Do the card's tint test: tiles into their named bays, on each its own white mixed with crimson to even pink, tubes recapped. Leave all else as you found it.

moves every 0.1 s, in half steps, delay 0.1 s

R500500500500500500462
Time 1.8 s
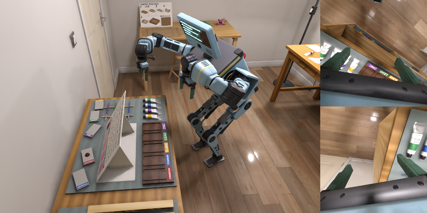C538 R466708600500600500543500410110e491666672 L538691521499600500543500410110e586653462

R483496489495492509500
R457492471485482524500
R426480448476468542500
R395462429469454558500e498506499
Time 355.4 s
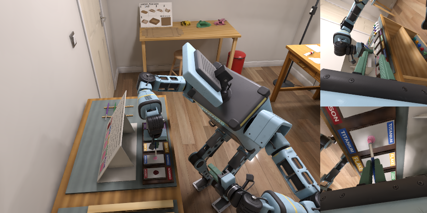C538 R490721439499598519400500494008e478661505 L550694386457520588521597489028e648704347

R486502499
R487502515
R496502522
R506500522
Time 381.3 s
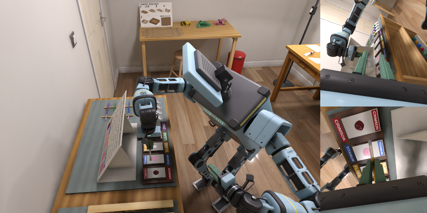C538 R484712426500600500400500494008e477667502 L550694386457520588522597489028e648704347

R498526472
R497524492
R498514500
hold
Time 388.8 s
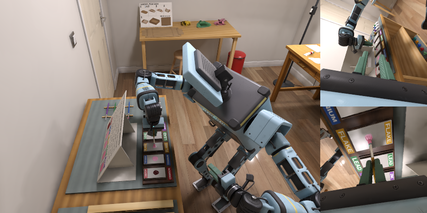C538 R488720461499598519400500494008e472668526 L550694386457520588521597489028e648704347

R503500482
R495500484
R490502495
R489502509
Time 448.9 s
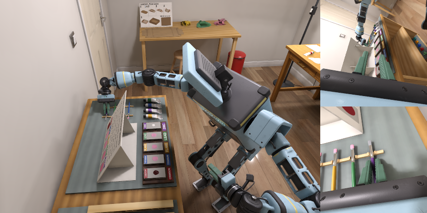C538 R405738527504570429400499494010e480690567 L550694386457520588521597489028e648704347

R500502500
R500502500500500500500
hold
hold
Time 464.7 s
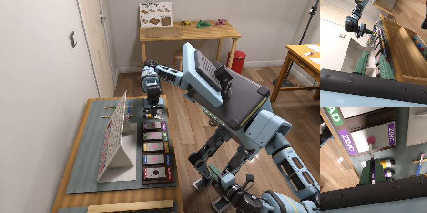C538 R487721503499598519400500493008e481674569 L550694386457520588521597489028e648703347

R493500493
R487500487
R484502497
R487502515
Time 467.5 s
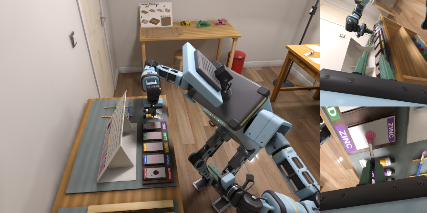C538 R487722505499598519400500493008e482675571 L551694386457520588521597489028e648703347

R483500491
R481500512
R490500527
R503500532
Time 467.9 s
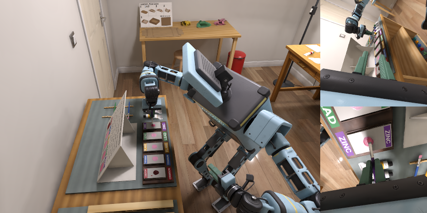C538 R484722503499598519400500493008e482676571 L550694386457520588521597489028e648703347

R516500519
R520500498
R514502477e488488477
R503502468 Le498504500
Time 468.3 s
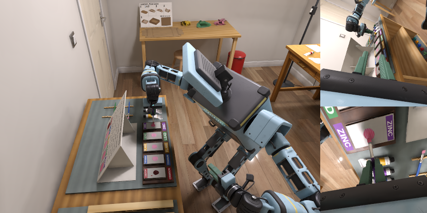C538 R486722506499598519400500493008e483676573 L551694386457520588521597489028e648703347

R488500477
R479500494
R481500516
R493502533
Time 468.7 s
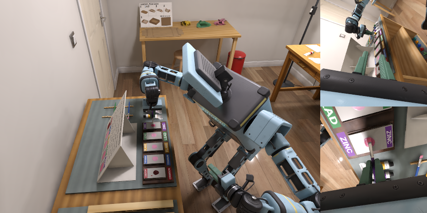C538 R485722502499598519400500493008e481675568 L550694386457520588522597489028e648704347

R506500530
R517500517
R519500492e499488492
R514500473e486484471
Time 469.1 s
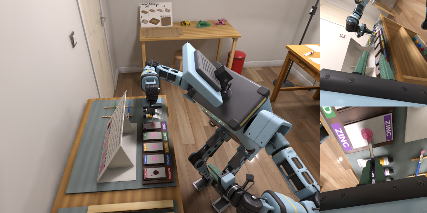C538 R485722507499598519400500493008e484676574 L550694386457520588521597489028e648704347

R499500466e481492465
R486500475
R480500500
R481500520
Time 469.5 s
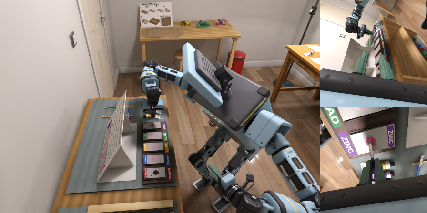C538 R486722501499598519400500493008e481674568 L550694386457520588521597489028e648704347

R489500519
hold
hold
R500500500
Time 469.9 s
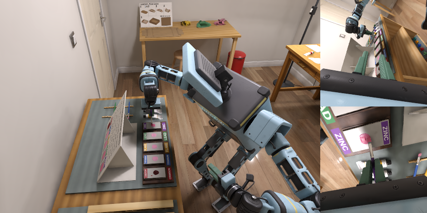C538 R483722504499598519400500493008e482675571 L550694386457520588521597489028e648704347

R500500504
R507500515
R514500523
R519500509
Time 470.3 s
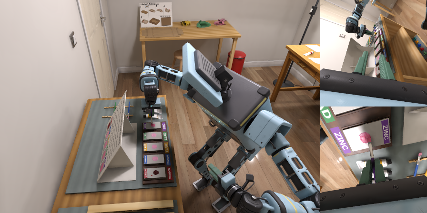C538 R484722506499598519400500493008e483676572 L550694386457520588521597489028e648704347

R521500486
R512502469
R497502464
R482500479
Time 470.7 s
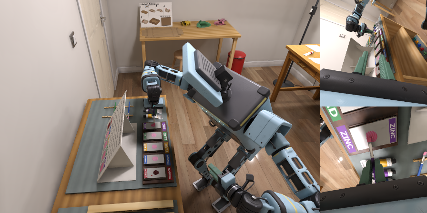C538 R487722504499598519400500493008e482675570 L551694386457520588521597489028e648704347

R476500502
R484500527
R497500540
R512500529
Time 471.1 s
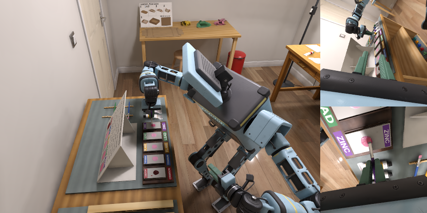C538 R484722504499598519400500493008e482676571 L550694386457520588521597489028e648704347

R523500508
R520500480e492486481
R509500463e479486462
R491500467e483490465
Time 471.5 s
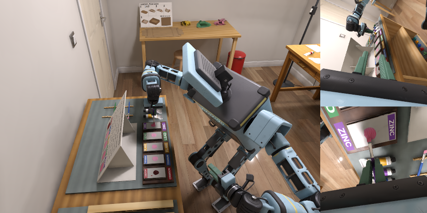C538 R487722506499598519400500493008e483675573 L550694386457520588521597489028e648704347

R478502482e491498483
R479500510
R485500533
R501500538
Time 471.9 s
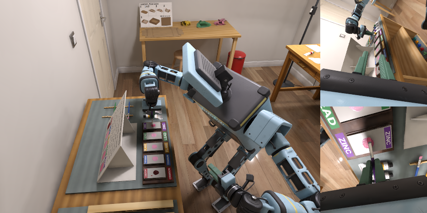C538 R484722502499598519400500493008e481675569 L550694386457520588521597489028e648704347

R516500529
R524500502
R522502476
R505502461
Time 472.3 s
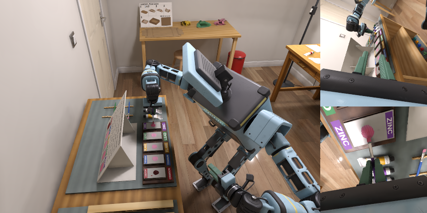C538 R486722508499598519400500493008e484676574 L551694386457520588521597489028e648704347

R489500463
R479500488
R475500516
R487500537
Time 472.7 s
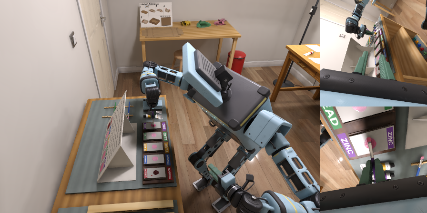C538 R484723502499598519400500493008e481676570 L550694386457520588521597489028e648704347

R503500542
R518500523
R526500496
R518500470e484486469 Le500500500
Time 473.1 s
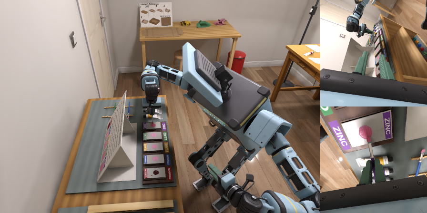C538 R485723508499598519400500493008e484677575 L550694386457520588521597488028e648704347

R505500457
R487500469
R475502492
R478502522
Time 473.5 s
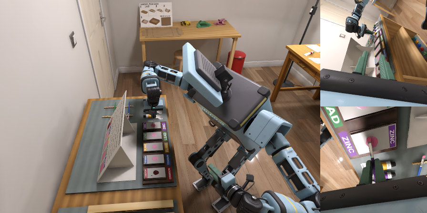C538 R486723502499598519400500493008e481675568 L550694386457520588522597489028e648704347

R489500543
R507500540
R522500520
R523500490
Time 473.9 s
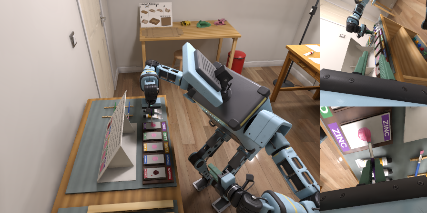C538 R484723508499598519400500493008e484676575 L550694386457520588521597488028e648704347

R517500465
R501500458
R483500467
R474500498
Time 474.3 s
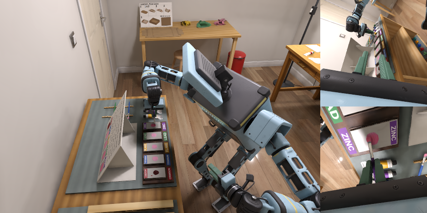C538 R487723503499598519400500493008e481675569 L550694386457520588522597489028e648704347

R478500528
R495502543
R511502539
R521500514e509494513 Le500500500
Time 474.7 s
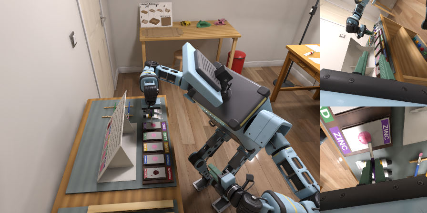C538 R483723507499598519400500493008e483677573 L550694386457520588521597489028e648704347

R523500488
R515500485
hold
R502500500
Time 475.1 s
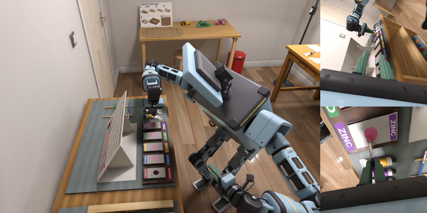C538 R487723507499598519400500493008e484676573 L550694386457520588521597489028e648704347

hold
R500500496
R496500478
R491500461
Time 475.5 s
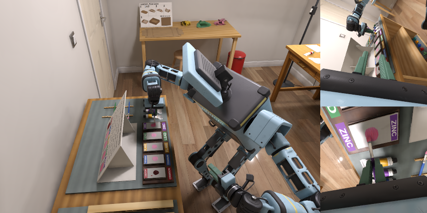C538 R488723507499598519400500493008e483676573 L550694386457520588521597489028e648704347

R482500475
R476500504
R483500533
R496500546
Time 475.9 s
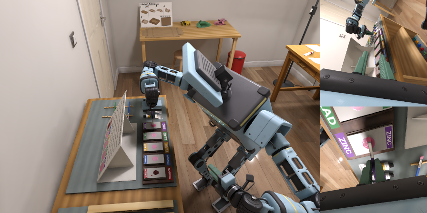C538 R484723502499598519400500493008e481675569 L550694386457520588521597489028e648704347

R513500533
R523500508
R520500478
R509500457
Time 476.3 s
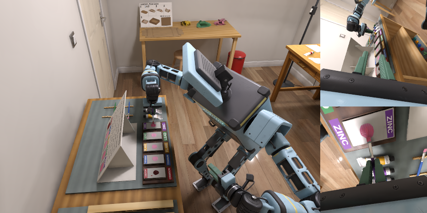C538 R486723509499598519400500493008e485677576 L551694386457520588521597489028e648704347

R493500460e477490460
R482500477e488492479
R481500512e507502513
R485502539e523508538
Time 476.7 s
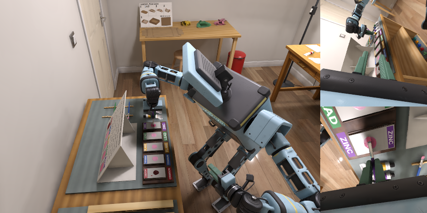C538 R485723502499598519400500493008e481675568 L550694386457520588521597489028e648704347

R500500544e526508544
R513500531e518506531
R520500500e500500500
R518500472e484492471
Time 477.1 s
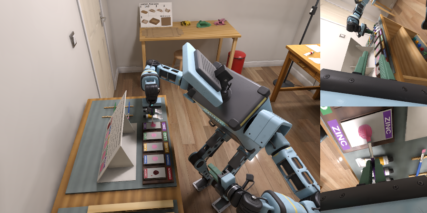C538 R485723509499598519400500493008e485677576 L550694386457520588521597489028e648704347

R505502457e476486456
R493502460e477494460
R483500487e493502487
R481500518e512502519
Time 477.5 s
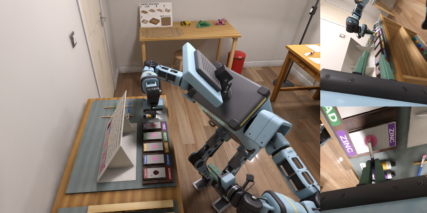C538 R486723502499598519400500493008e481675569 L550694386457520588521597489028e648704347

R491500539e521506540
R501500544
R512500523
R518500497
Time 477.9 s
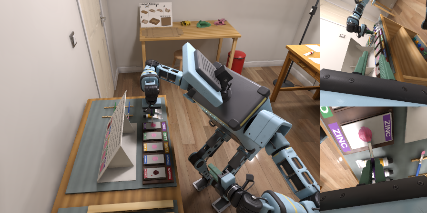C538 R484724509499598519400500494008e485676576 L550694386457520588521597489028e648704347

R512500469
R502500456
R493502468
R487502493
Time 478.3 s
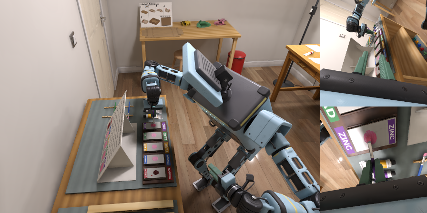C538 R486723504499598519400500493008e482675570 L550694386457520588521597489028e648704347

R488500523
R493500543
R501500538
R510500519
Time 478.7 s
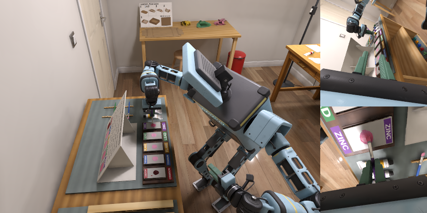C538 R484724508499598519400500493008e485677576 L550694386457520588521597489028e648704347

R511500489
R507500463
R501500460
R496500470e484490471
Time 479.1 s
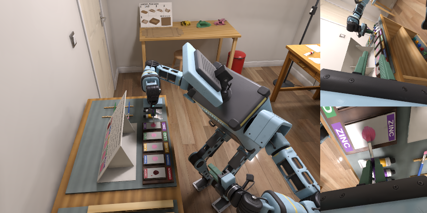C538 R486724506499598519400500493008e483676572 L551694386457520588521597489028e648704347

R492500501e500496500
R490500527e514504529
R495502543e523508542
R501500538e525506538
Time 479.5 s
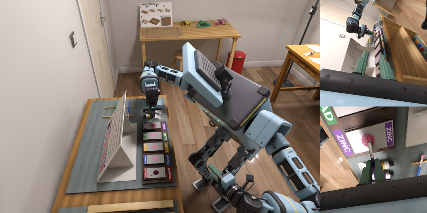C538 R485724505499598519400500493008e482676572 L550694386457520588522597489028e648704347

R507500511e507502511
R507498487e493496487
R505490482
R495482490
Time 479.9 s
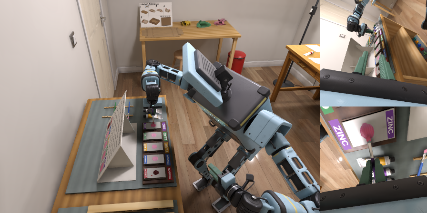C538 R486724508499598519400500493008e484676575 L550694386457520588521597489028e648704347

R470478496
R448478498
R462486499
R486494499
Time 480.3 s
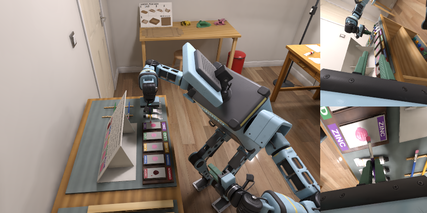C538 R480719507499598519400500493008e483675573 L551694386457520588521597489028e648704347

hold
hold
R518508497
R534514495
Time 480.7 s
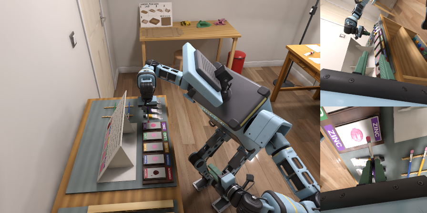C538 R478719507499598519400500493008e483675573 L551694386457520588521597489028e648704347

R532516497
R524516500
R510516501
R500514500
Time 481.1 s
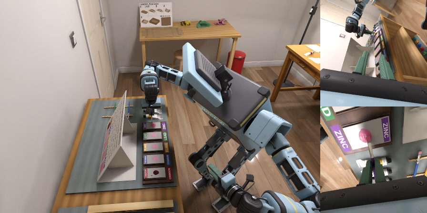C538 R484722506499598519400500493008e483676573 L551694386457520588521597489028e648704347

R496508498
R496504500
R501502516
R508502529
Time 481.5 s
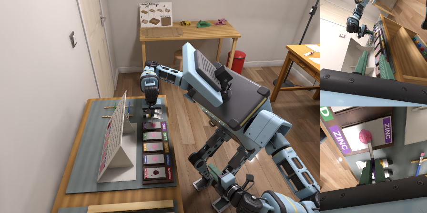C538 R484724506499598519400500493008e483677573 L550694386457520588521597489028e648704347

R515500513
R519500486
R511500463e477488464
R498500456e474488456
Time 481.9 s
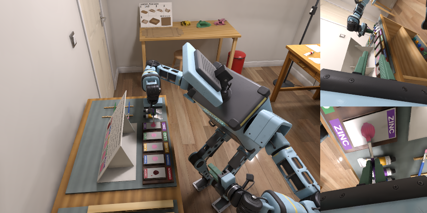C538 R487724507499598519400500493008e483676572 L551694386457520588521597489028e648704347

R484500477e486494477
R476502506e504500506
R481500534
R496500546
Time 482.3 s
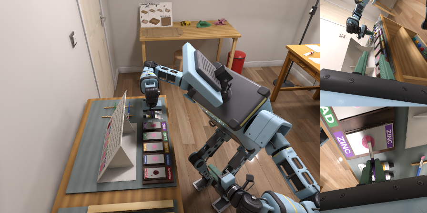C538 R484724503499598519400500493008e482676570 L550694386457520588521597489028e648704347

R515500535
R527500510
R522500476
R510502455
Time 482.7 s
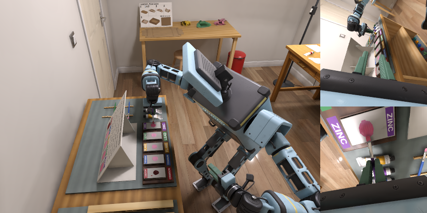C538 R487724509499598519400500493008e484676575 L551694386457520588521597489028e648704347

R491502459
R476500478
R475500512
R483500539
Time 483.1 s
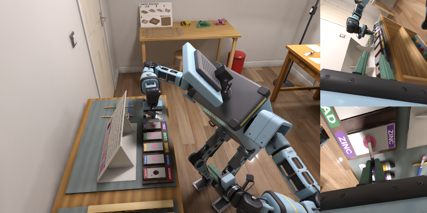C538 R485724502499598519400500493008e481676569 L550694386457520588522597489028e648704347

R502500546
R519500533
R526500502
R524500472e482488469
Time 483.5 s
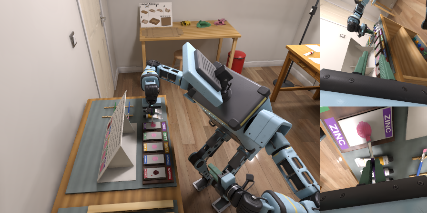C538 R485724510499598519400500493008e486678577 L550694386457520588521597489028e648704347

R506502455e472486454
R487500457e475490458
R477500486e493498489
R475500518
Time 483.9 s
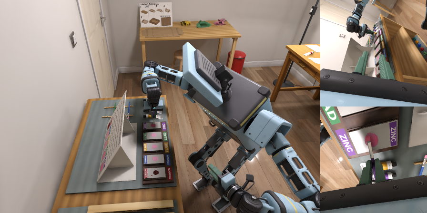C538 R486725503499598519400500493008e481676569 L550694386457520588522597489028e648704347

R489500541
R506500546
R516500525
R518500497
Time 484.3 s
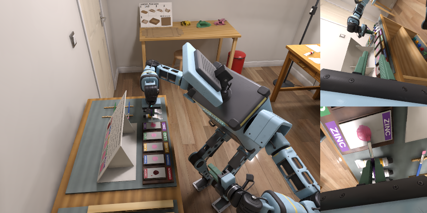C538 R484725510499598519400500493008e486677577 L550694386457520588521597488028e648704347

R512500469
R502502456
R493502468
R487500493
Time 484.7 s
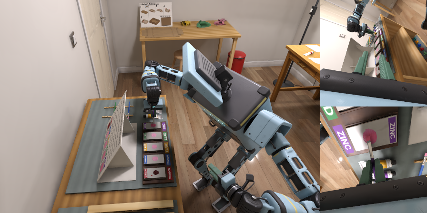C538 R486725505499598519400500493008e482676571 L550694386457520588522597489028e648704347

R490500521
R495500539
R500492528
R500482504
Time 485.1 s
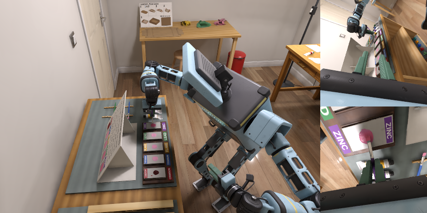C538 R484725508499598519400500493008e484677574 L550694386457520588521597489028e648704347

R475476492
R453476492e497486488
R464484497
hold
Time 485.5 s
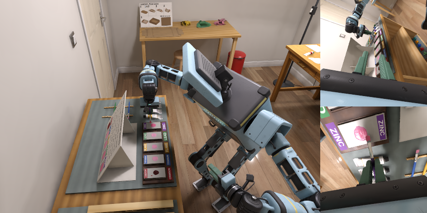C538 R480720508499598519400500493008e484675574 L550694386457520588521597489028e648704347

R500500500
hold
hold
hold
R516508497
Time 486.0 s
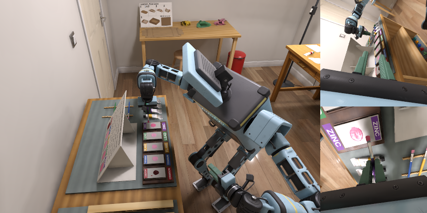C538 R478720507499598519400500493008e484675574 L550694386457520588521597489028e648704347

R532514495
R534516497
R526514500
R512514501
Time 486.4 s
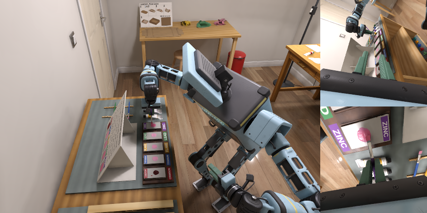C538 R484722507499598519400500493008e484675573 L551694386457520588521597489028e648704347

R502514500
R498510498
R498504502
R501502514
